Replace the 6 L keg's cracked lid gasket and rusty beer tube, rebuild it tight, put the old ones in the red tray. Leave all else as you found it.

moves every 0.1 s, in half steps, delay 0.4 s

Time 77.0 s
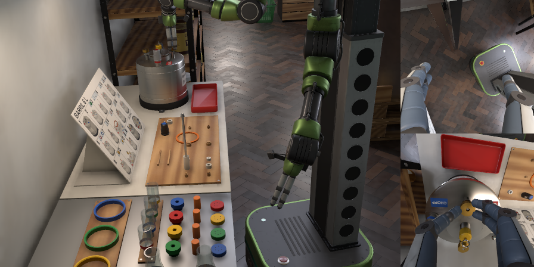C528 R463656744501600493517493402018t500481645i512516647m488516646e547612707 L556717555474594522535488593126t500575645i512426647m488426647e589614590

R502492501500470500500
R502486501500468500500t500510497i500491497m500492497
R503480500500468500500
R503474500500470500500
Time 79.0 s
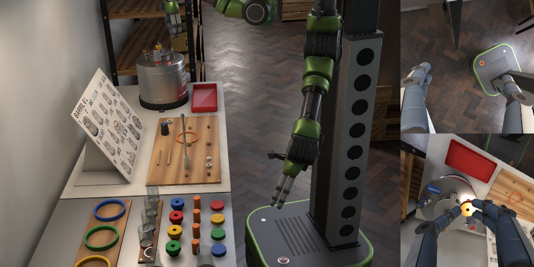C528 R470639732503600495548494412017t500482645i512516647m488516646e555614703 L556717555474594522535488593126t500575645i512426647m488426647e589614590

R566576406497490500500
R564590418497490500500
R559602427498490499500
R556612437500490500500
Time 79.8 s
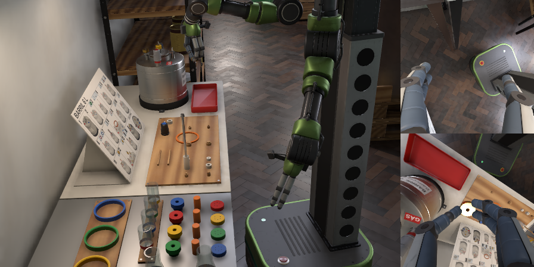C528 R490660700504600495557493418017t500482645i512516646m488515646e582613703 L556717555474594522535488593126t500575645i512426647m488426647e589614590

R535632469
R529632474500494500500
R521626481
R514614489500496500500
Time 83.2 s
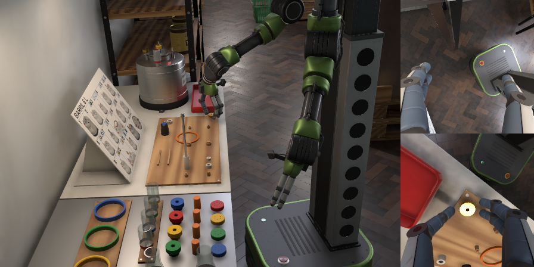C528 R502713689504600495564493424044t500469645i512530646m488530646e581613705 L556717555474594522535488593126t500575645i512426647m488426647e589614590

R480362525500522500500
R471362533500524500500
R464366538500528500500
R458368543500530500500
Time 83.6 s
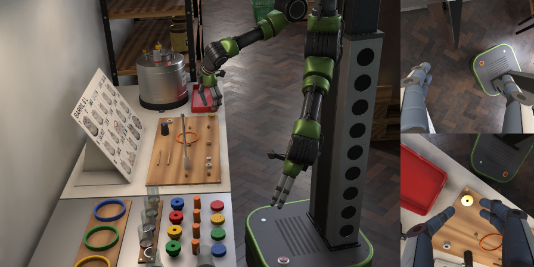C528 R501698689504600495560493421045t500469645i512530646m488530646e586613707 L556717555474594522535488593126t500575645i512426647m488426647e589614590

R454372547501532498500
R446376554501532498500
R439384559501534498500
R429396566500536500500
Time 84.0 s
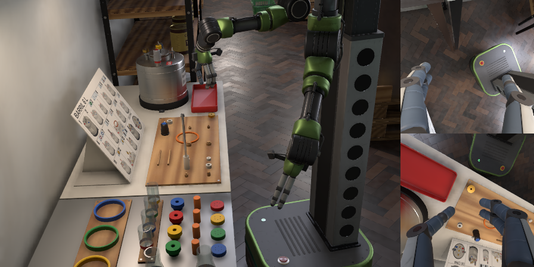C528 R496676694503600494549493413045t500469645i512530646m488530646e585613705 L556717555474594522535488593126t500575645i512426647m488426647e589614590

R419408571500536500500
R410422579500536500500
R402436583501534498500
R397452586501534498500
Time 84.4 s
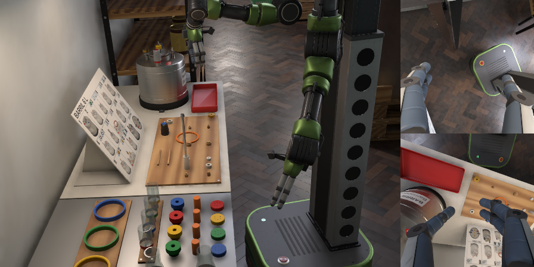C528 R487656703502600493532493405045t500469645i512530646m488530646e573614701 L556717555474594522535488593126t500575645i512426647m488426647e589614590

R393464588500532500500
R391474589502530501500
R391482589502530501500
R391488589502530501500
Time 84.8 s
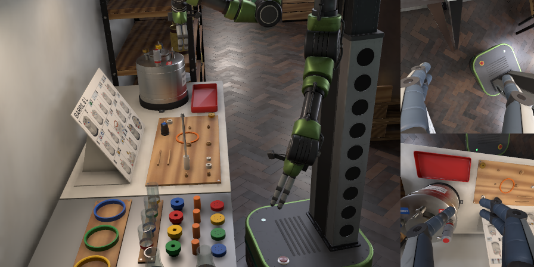C528 R474644713501600493514493401045t500469645i512530646m488530646e558614700 L556717555474594522535488593126t500575645i512426647m488426647e589614590

R390492588502532501500
R399504580502536501500
R413516569502542501500
R442534549502548501500
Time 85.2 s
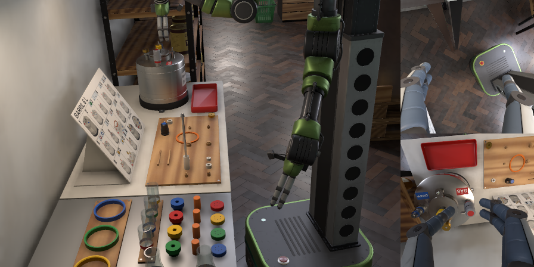C528 R454640729500600493495493400045t500469645i512530646m488530646e532607706 L556717555474594522535488593126t500575645i512426647m488426647e589614590

R466546529500550503500
R487556513500550503500
R499560504500548500500
R503556500500544500500
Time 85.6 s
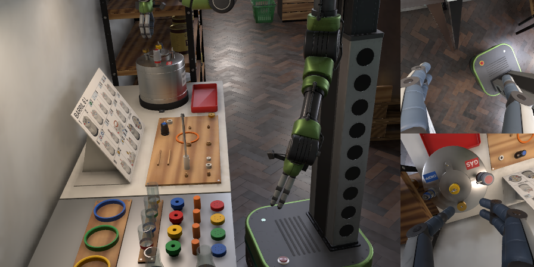C528 R439640741499600493477493403045t500469645i512530646m488530646e518599711 L556717555474594522535488593126t500575645i512426647m488426647e589614590

R504550498500540500500
R503538500502532501500
R503526500500522500500
R503514500500512500500
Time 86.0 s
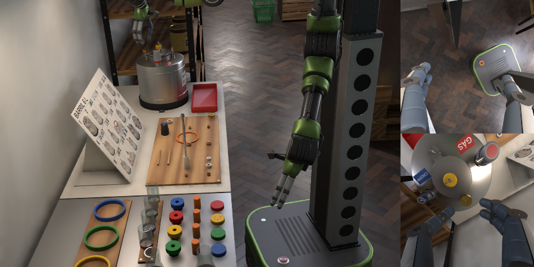C528 R434650745497600494448493415045t500469645i512530646m488530646e511594714 L556717555474594522535488593126t500575645i512426647m488426647e589614590

R503506500
hold
hold
hold
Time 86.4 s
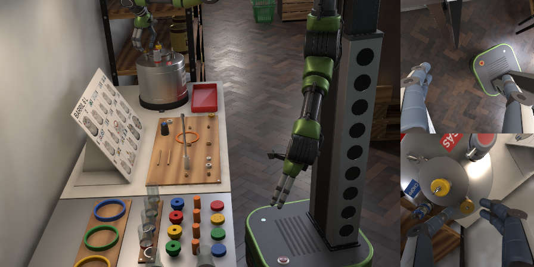C528 R434657745496600495434493425045t500469645i512530646m488530646e509592714 L556717555474594522535488593126t500575645i512426647m488426647e589614590

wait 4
R504496498
hold
hold
hold
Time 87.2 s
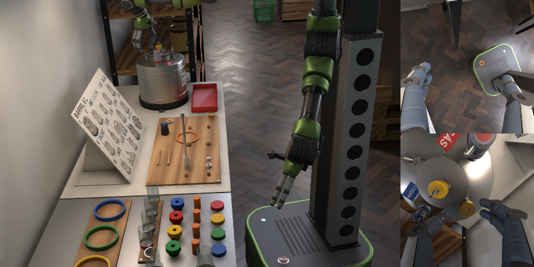C528 R434657745496600495433493426045t500469645i512530646m488530646e509592715 L556717555474594522535488593126t500575645i512426647m488426647e589614590

R503500500t500502500i500498500m500498500
R503502500t500504500i500495500m500495500
hold
Rt500504500i500495500m500495500
Rt500504500i500495500m500495500
Ri500495500m500495500
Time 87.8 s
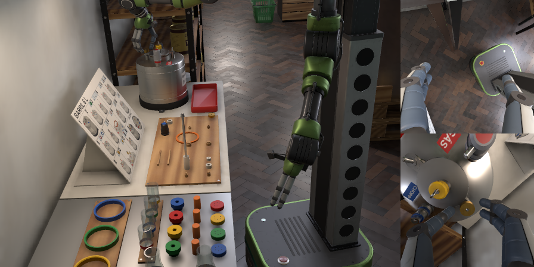C528 R434657744496600495433493426043t500469645i512530646m488529646e509592714 L556717555474594522535488593126t500575645i512426647m488426647e589614590

Rt500504500i500495500m500495500
Rt500504500i500495500m500495500
Ri500495500m500495500
Rt500504500i500495500m500495500
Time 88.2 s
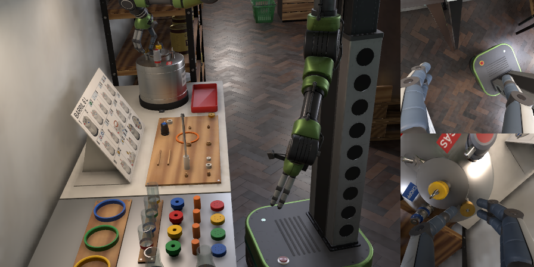C528 R434657744496600495433493426032t500474645i512524646m488523646e509592714 L556717555474594522535488593126t500575645i512426647m488426647e589614590

Ri500495500m500495500
Ri500498499m500498499
Rt500517493i500486494m500486494
Rt500531483i500475488m500475488
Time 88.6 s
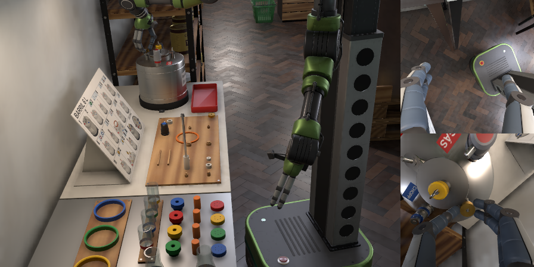C528 R434657744496600495433493426023t500478645i512519646m488518646e509592714 L556717555474594522535488593126t500575645i512426647m488426647e589614590

Rt500537477i500470484m500470484
Ri500471485
Rt500534480i500470485
Rm500469484
R502496501500490500500
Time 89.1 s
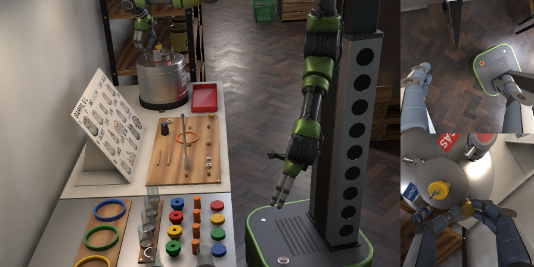C528 R435658745496600495434493426016t500482643i512515646m488516646e509592714 L556717556474594522535488593126t500575645i512426647m488426647e589614590

R502496501500464500500
R502496501502436501500
R502496501502416501500
R503496500502408501500
R503496500500404500500i500470484m500473485
R504496498500404500500
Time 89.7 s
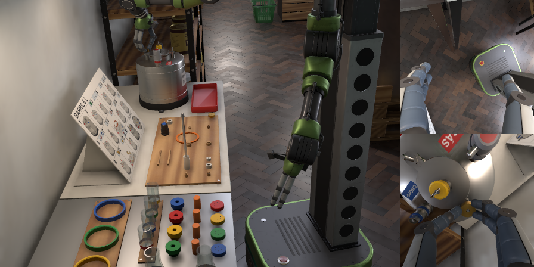C528 R434658745496600494438493422016t500482643i512515646m488515646e510593714 L556717555474594522535488593126t500575645i512426647m488426647e589614590

R504496498500402500500
R504496498502402501500
R504496498502404501500
R504496498502404501500
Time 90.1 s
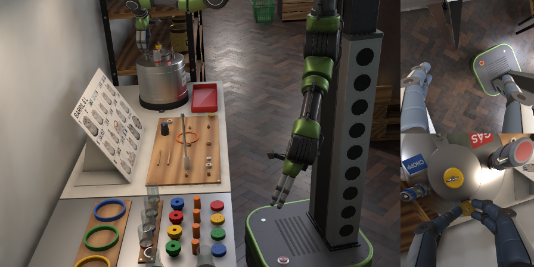C528 R434658745499600492488492401014t500483643i512516646m488513645e518599712 L556717555474594522535488593126t500575645i512426647m488426647e589614590

R504496498502404501500
R503496500502416501500
R504496501500444503500
hold
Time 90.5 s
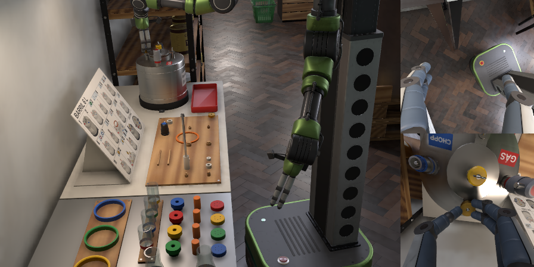C528 R434657745503600493540493409014t500483643i512515646m488513645e524603711 L556717556474594522535488593126t500575645i512426647m488426647e589614590

R504496501499490502500
hold
hold
Rt500523488i500473486m500478489
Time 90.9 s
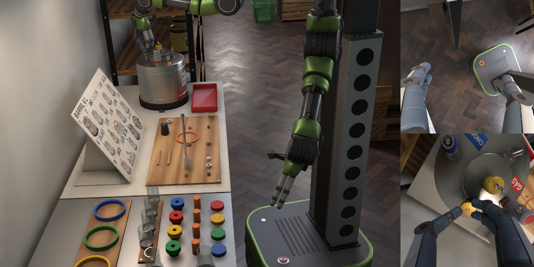C528 R434657744505600496575493434014t500483643i512515646m488513645e528604712 L556717555474594522535488593126t500575645i512426647m488426647e589614590

Rt500513495i500488496m500490496
Rt500499500i500501500m500501500
Rt500499500i500502500m500502500
Rt500498500i500503500m500503500
Rt500497500i500503500m500503500
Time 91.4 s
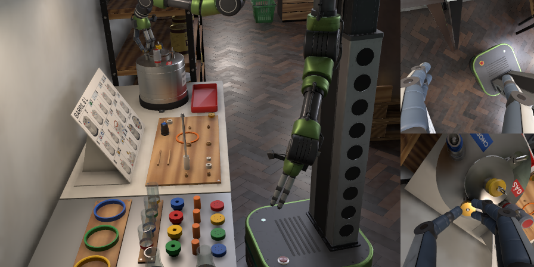C528 R434657744505600496576493436016t500482643i512516646m488513646e528604712 L556717555474594522535488593126t500575645i512426647m488426647e589614590

Rt500488501i500510500m500513500
Rt500478502i500520500m500523500
Rt500475502i500520501m500530500
Rt500471501i500527501m500525501
Rt500472500i500526500m500527500
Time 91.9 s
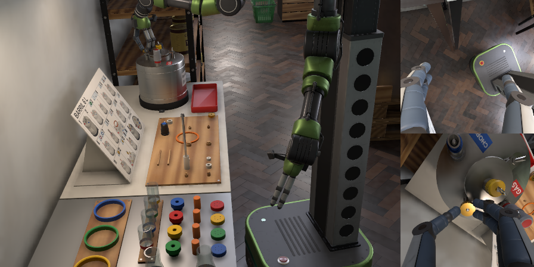C528 R434657745505600496576493436023t500478644i512519647m488518646e528604712 L556717555474594522535488593126t500575645i512426647m488426647e589614590

R503498500500502500500t500473500i500532499m500527500
R504498495498510499500i500520499m500518500
R502496491497520497500m500509500
R501494486494532498500t500497499i500507499m500506499
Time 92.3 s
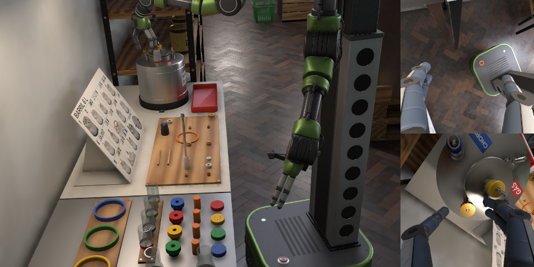C528 R434657745505600495576493436081t500448646i512545648m488548647e528604712 L556717555474594522536488593126t500575645i512426647m488426647e589614590

R500492484493540497500
R501490483491544495500
R501490480490546497500t500499500
R500488477490546497500i500510497
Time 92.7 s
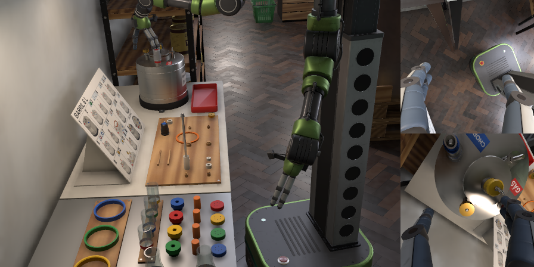C528 R434657744506600494572492431126t500426646i512569647m488570647e527604712 L556717555474594522535488593126t500575645i512426647m488426647e589614590

R503490477491546495500i500510496
R502488478491546495500i500510496
R505490478491546495500i500513495
R504490480491546495500i500512495
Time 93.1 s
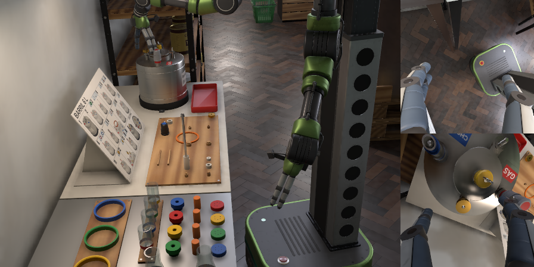C528 R434656742505599489556488418126t500425645i512567649m488574647e524603712 L556717556474594522536488593126t500575645i512426647m488426647e589614590

R504490483491546495500i500501499
R501490483491544495500i500496501
R500492484493542497500i500495502
R501492486493536497500
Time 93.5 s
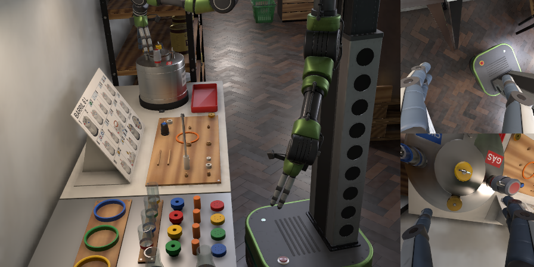C528 R434654738503598482530481406126t500425646i512577645m488574646e521601712 L556717555474594522535488593126t500575645i512426647m488426647e589614590

R503494487494530498500
R502494481
R499496473
R483498471
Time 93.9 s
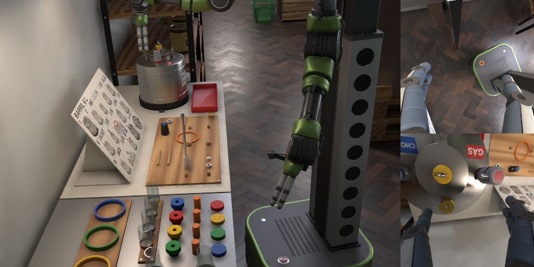C528 R434653735500597477505477403126t500425646i512575646m488574646e518599712 L556717555474594522535488593126t500575645i512426647m488426647e589614590

R470498470
R468498466
R482498459t500505502
R510498456
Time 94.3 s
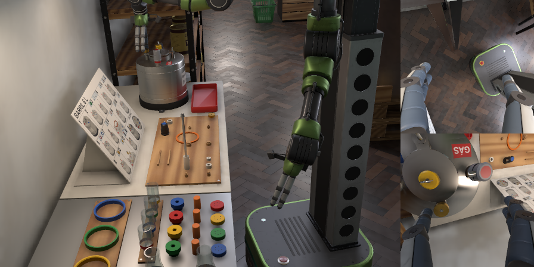C528 R433653732499597475495475403126t500424645i512574646m488574646e518599711 L556717555474594522535488593126t500575645i512426647m488426647e589614590

R536498462t500508503
R556500479498502499500t500509504
R568500499t500508503
R564504523
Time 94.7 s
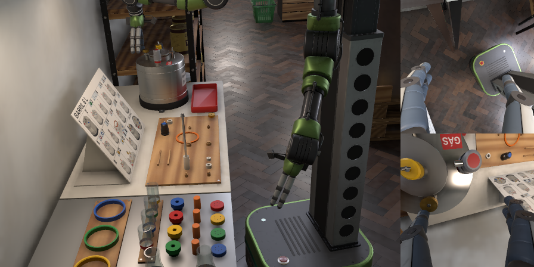C528 R429653728499597475495475403126t500420643i512574646m488574646e514597710 L556717556474594522536488593126t500575645i512426647m488426647e589614590

R533500542t500498499
R496500546t500494498
R467502538t500494498
R446500518t500492497
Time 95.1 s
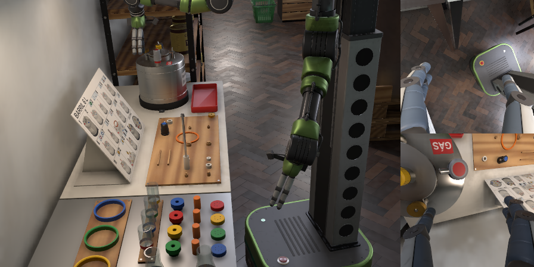C528 R435653723499597475497475403125t500432648i512574646m488574646e522602708 L556717555474594522535488593126t500575645i512426647m488426647e589614590

R438498496t500493498
R453498475
R479498460t500503502
R511496458t500506502
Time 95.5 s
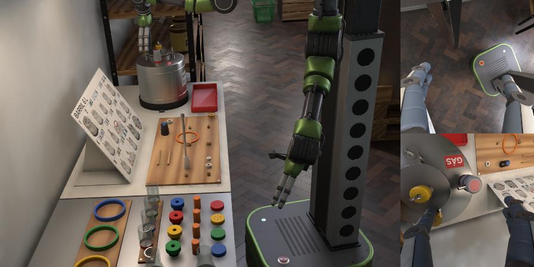C528 R437653730499597475493475404126t500426646i512574646m488574646e518599711 L556717556474594522536488593126t500575645i512426647m488426647e589614590

R536496462t500506502
R540498473t500508503
Rt500506502
hold
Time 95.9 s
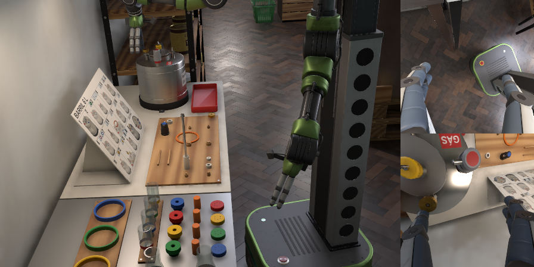C528 R428653728499597475494475403126t500419643i512574646m488574646e514596710 L555717556474594522535488593126t500575645i512426647m488426647e589614590

hold
Rt500497499
Rt500495499
R508500506t500494498
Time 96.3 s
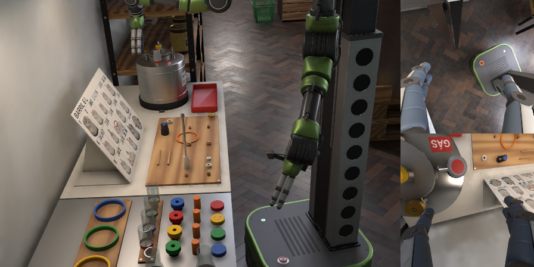C528 R432652722499597475497475403126t500429647i512574646m488574646e518600707 L555717555474594522535488593126t500575645i512426647m488426647e589614591

R527500511t500493498
R537500525t500493497
R534498538t500491496
R512500546t500489495
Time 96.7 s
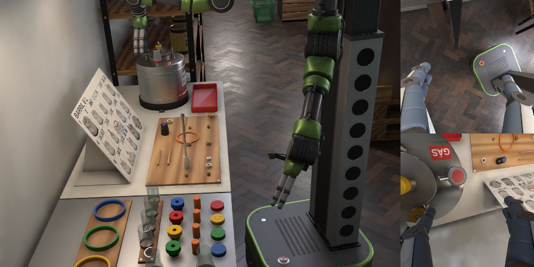C528 R433652722499597474495474403126t500430647i512574646m488574646e519600707 L556717555474594522535488593126t500575645i512426647m488426647e589614590

R482500545t500488495
R456498532t500490496
R443498510
R450498485t500499499
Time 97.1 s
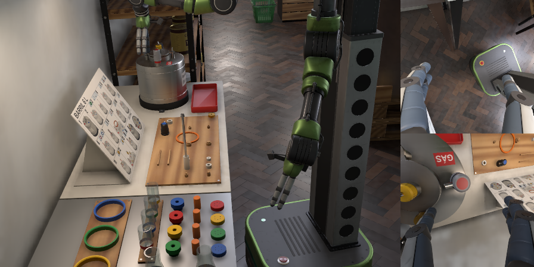C528 R438653725499597474494474403126t500429647i512574646m488574646e522602709 L556717555474594522535488593126t500575645i512426647m488426647e589614590

R470498468t500503501
R500496459t500505502
R526496462t500507503
R547498474t500509504
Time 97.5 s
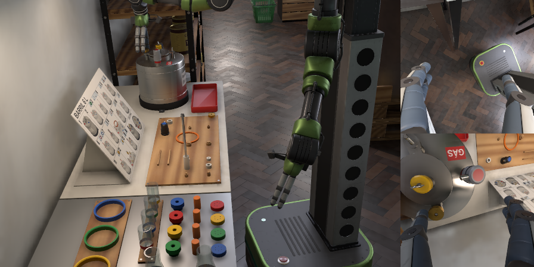C528 R433653730499597474494474404126t500418643i512574646m488574646e517598711 L556717556474594522536488593126t500575645i512426647m488426647e589614590

R564500490t500510504
R568500511t500507503
R560504531
R522498543t500495499
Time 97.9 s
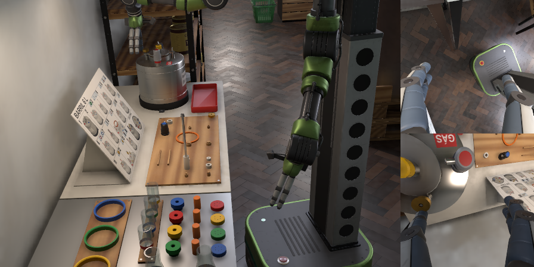C528 R429652724498597474497474403126t500420643i512574646m488574646e516599708 L555717556474594522535488593126t500575645i512426647m488426647e589614590

R483500546t500492497
R456502532t500491497
R442500512t500491496
R440498488t500494498
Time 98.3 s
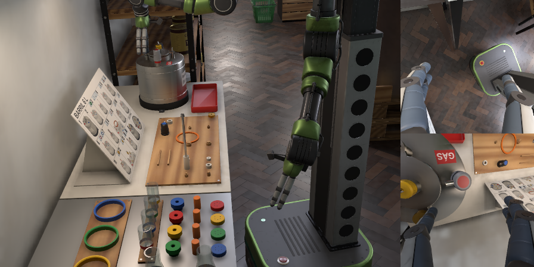C528 R438652725498597474497474403123t500434648i512574646m488574646e523602709 L556717555474594522535488593126t500575645i512426647m488426647e589614590

R461498466
R494498457t500504502
R526496459t500506502
R550496474t500506503
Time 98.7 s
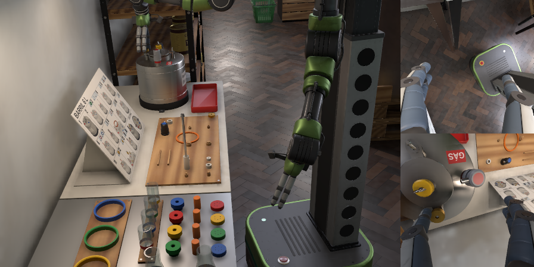C528 R433652730499597474493474404126t500420643i512574646m488574646e515597711 L556717556474594522536488593126t500575645i512426647m488426647e589614590

R563498492t500506503
R568500514t500504502
R551504536t500497499
R515500545t500494497
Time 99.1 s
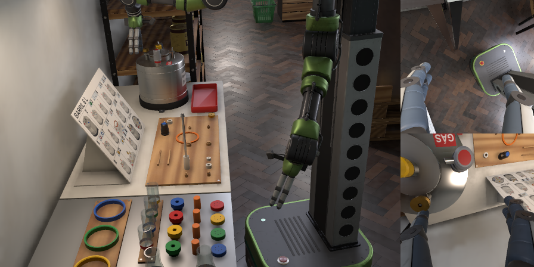C528 R428652725498597475496475403126t500420643i512574646m488574646e515597709 L555717555474594522535488593126t500575645i512426647m488426647e589614590

R480500543t500492496
R455500530t500492496
R443498510t500492497
R443498487t500497499
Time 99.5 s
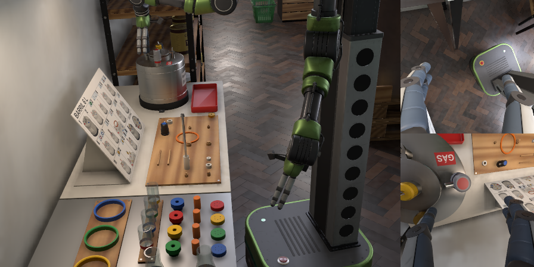C528 R438652725498597474496474403126t500431648i512574646m488574646e523602709 L556717555474594522535488593126t500575645i512426647m488426647e589614590

R465498467
R496498458t500504502
R527496460t500505502
R540496470t500506503
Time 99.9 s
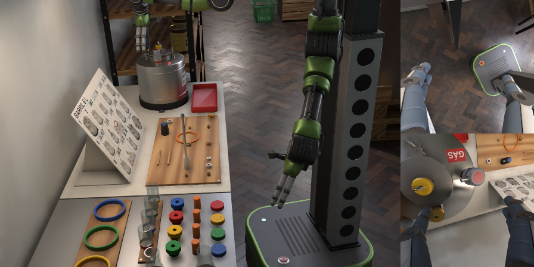C528 R434652730499597474493474404126t500421643i512574646m488574646e517599711 L556717556474594522536488593126t500575645i512426647m488426647e589614590

hold
R533500491t500508504
hold
Rt500499499
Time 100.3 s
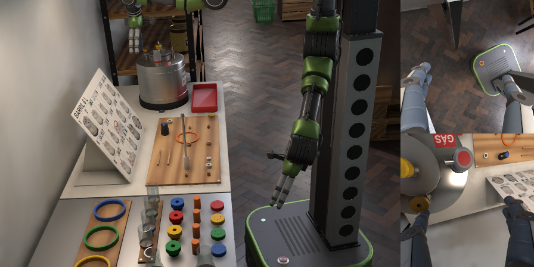C528 R429652725498597475495475403126t500420643i512574646m488574646e515597709 L555717555474594522535488593126t500575645i512426647m488426647e589614590

Rt500497499
Rt500496498
Rt500495498
R509498505t500494497
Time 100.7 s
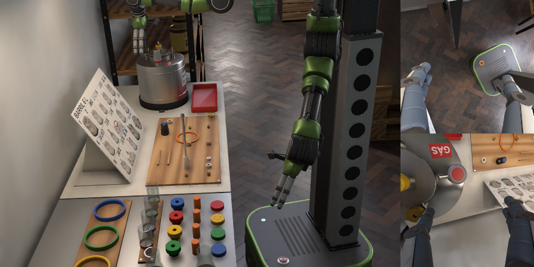C528 R434652722499597474496474403126t500429647i512574646m488574646e519600708 L556717555474594522535488593126t500575645i512426647m488426647e589614590

R527498511t500493497
R539498522t500492497
R535498536
R516498544t500489496
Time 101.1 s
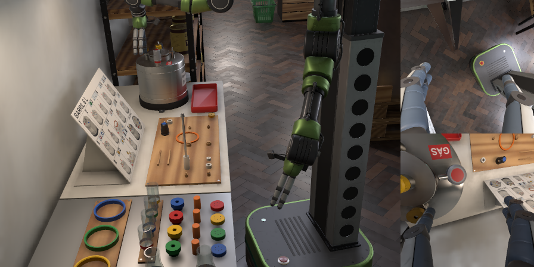C528 R433653722499597474495474403126t500429647i512574646m488574646e518600708 L556717555474594522535488593126t500575645i512426647m488426647e589614590

R486498546t500488495
R461498535
R443498523t500484492
R432498507t500479490
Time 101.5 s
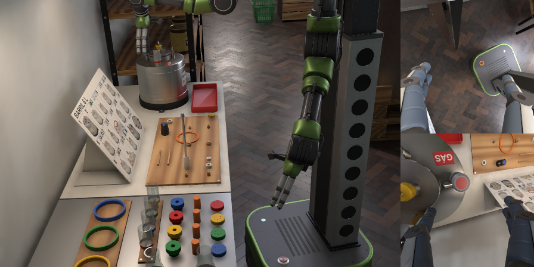C528 R437652724499597474495474404126t500430648i512574646m488574646e522602708 L556717555474594522535488593126t500575645i512426647m488426647e589614590

R435498491t500477489
R445498481t500476489
R465496479t500478489
R487494484t500481490
